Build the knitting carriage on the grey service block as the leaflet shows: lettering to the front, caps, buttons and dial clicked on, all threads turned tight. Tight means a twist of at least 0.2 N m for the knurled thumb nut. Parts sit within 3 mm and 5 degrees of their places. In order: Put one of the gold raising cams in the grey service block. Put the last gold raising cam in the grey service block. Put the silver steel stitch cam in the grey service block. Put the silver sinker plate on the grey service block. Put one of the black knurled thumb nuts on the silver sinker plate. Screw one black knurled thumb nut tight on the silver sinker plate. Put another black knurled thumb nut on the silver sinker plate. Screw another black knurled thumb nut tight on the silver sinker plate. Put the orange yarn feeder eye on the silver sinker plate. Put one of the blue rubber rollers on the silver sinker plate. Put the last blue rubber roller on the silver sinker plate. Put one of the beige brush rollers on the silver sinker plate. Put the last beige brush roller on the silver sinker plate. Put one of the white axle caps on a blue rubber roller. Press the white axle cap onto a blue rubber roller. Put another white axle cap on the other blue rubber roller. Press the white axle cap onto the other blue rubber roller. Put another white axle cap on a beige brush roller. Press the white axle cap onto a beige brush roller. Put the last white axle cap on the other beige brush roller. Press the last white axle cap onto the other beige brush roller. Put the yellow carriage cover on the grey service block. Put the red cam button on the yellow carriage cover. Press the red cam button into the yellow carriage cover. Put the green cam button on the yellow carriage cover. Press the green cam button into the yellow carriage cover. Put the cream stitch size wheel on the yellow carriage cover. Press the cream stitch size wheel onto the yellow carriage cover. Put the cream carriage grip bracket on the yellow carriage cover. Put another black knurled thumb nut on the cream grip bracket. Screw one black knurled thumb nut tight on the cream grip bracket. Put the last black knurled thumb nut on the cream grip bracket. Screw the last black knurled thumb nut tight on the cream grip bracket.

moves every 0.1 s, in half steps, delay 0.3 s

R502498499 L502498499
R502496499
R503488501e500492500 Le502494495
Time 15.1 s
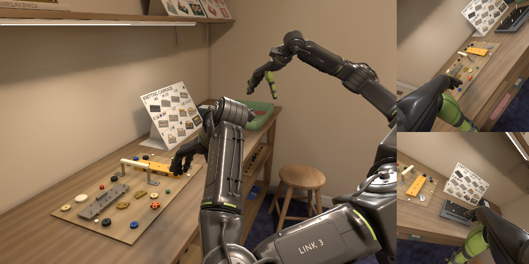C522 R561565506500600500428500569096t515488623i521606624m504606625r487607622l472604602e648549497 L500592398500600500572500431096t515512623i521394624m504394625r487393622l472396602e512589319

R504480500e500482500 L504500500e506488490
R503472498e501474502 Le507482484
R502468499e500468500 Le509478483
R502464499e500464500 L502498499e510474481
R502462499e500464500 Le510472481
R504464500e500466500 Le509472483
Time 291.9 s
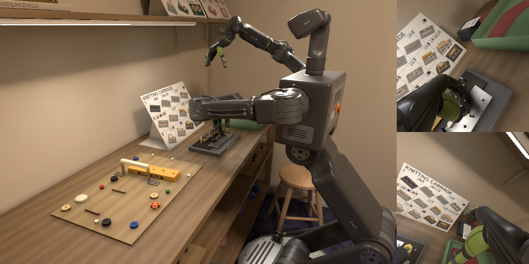C522 R520549607500600500418500558096t515488623i521606624m504606625r487607622l472604602e608535610 L528631575499600499559500419017t519470624i524436625m505439624r490459557l478458551e502575492

Lt494477491
Lt493477491
Lt495483494i498510497m500507497
Lt498494498i499503499m500502499
Lt500501500i500499500m500499500
Lt500503500i500497500m500497500
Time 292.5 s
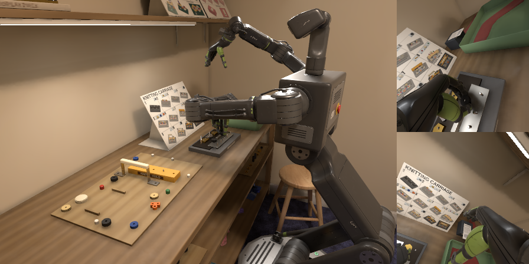C522 R520550608500600500418500558096t515488623i521606624m504606625r487607622l472604602e608535610 L528631575500600500541500409017t520470624i524436626m505439624r490457556l478458551e499574486

Lt500505500i500495500m500495500
Lt497505500i500495500m501494500r500502504l501502503
Lt496503500i500497500m501494500l500501503
Lr500502507l501502505
L498498497500492500500t497500501i500501500m500499501r500500504l500501503
L498496497498456501500r500500502l500500502e515498531
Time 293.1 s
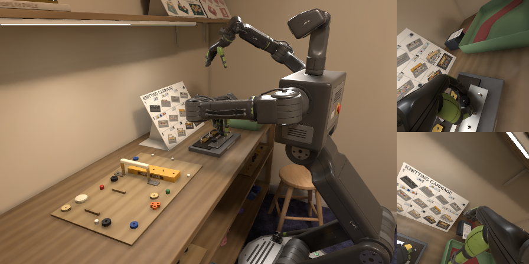C522 R521550608500600500418500558096t515488623i521606624m504606625r487607622l472604602e608535610 L529631575500600500540500408029t519475624i524430626m506432625r490458558l478459552e499574487

L499494498498416501500t499500500r500500502l500500502
L500494500500396500500m500501500r500500502
L502496499501400502500e556518572
L501498497499438503500r500500502l500500502
hold
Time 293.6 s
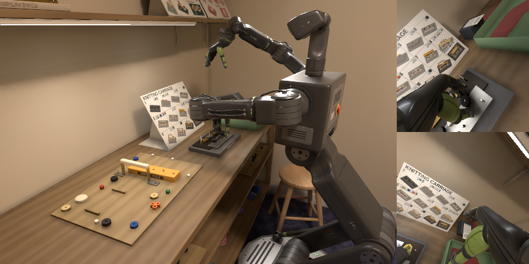C522 R520550608500600500418500558096t515488623i521606624m504606625r487607622l472604602e607535610 L528631575500600500574499433030t515475625i524431626m506430626r490459563l478460557e502575493

L500498496500494500500l501500501
Lr500501501l501501501
hold
hold
hold
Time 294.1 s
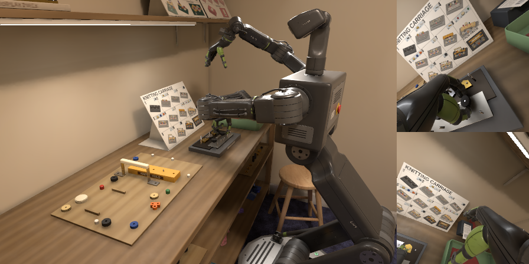C522 R520550608500600500418500558096t515488623i521606624m504606625r487607622l472604602e607535610 L528630575500600500594500466030t515476624i524431626m506431626r490459565l478460559e510577502

L499498498
L499500498
hold
hold
hold
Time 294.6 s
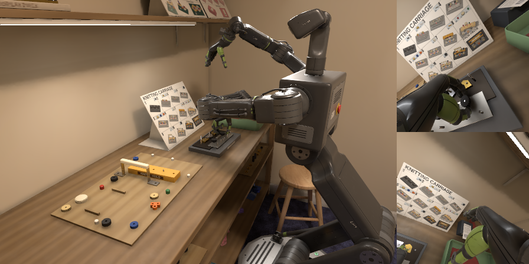C522 R520550608500600500418500558096t515488623i521606624m504606625r487607622l472604602e608535610 L528631575500600500594500466030t515476624i524431626m506431626r490460566l479461560e510577502

L502500499t500495500i500506500m500506500
hold
L499500498i500506500m500506500
Lt499500500i500502500m500501500
Lt501484495i498508497m500507496r500500498l500499498
Lt503469488i497515494m500514493r500500497l501500497
Lt505461482i497519492m499518491
